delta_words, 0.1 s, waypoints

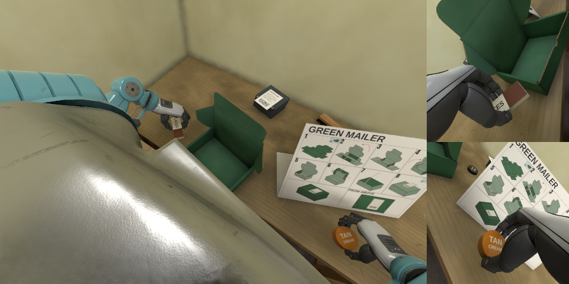R 363 530 8, 0 100 0, 18 0 98, 51, tips 15 14 124, 21 80 125, 4 78 125. L -139 534 383, 0 100 0, -97 0 -25, 32, tips 15 -22 124, 21 -69 125, 4 -69 125. Base. Head 45 60. Camera 657, 0 86 51, 100 0 0

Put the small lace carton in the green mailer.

R right 1 close 14t501513499i500492499m500496499 L right 33 down 2 near 48 cw 18 close 14t500493498i500503500m500503499 B501500500 E497497
